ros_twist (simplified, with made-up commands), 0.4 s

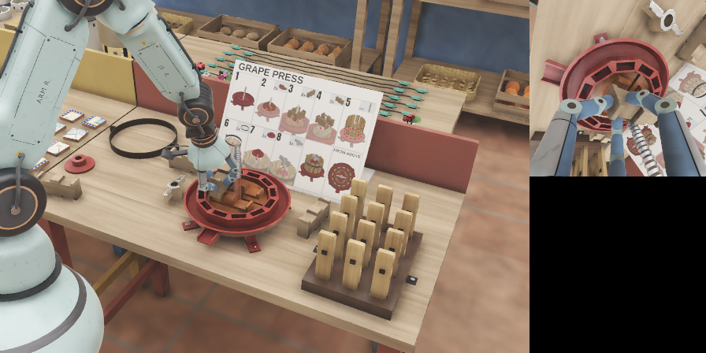R 419 -162 132, 29 1 -96, 96 1 29, 23, tips 0 -15 144, 20 10 146, -19 10 146. Base. Camera -554 -740 946, 74 35 -58, 43 -90 2

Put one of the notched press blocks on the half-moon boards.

twist: {linear: {x: 0.005, y: 0.001, z: -0.004}, angular: {x: -0.01, y: 0.02, z: -0.02}}
gripper: {position: 0.008}
thumb: {thumb_x: 0.000, thumb_y: -0.003, thumb_z: 0.001}
index: {index_x: -0.002, index_y: 0.003, index_z: -0.002}
middle: {middle_x: 0.000, middle_y: 0.000, middle_z: 0.000}
cmd_vel: {linear: {x: 0.000, y: 0.000}, angular: {z: 0.000}}
